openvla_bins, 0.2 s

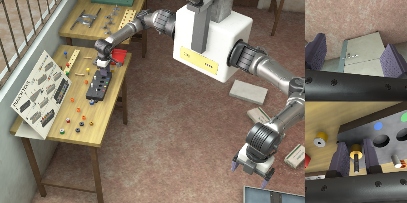R -271 -172 2156, -3 72 70, -33 65 -68, 27. L 310 231 1194, -2 72 70, 78 45 -43, 94. Base. Camera 1428, 2 -72 -70

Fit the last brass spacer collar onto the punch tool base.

128 118 118 128 128 128 72 128 128 128 128 128 128 255 128 128 128
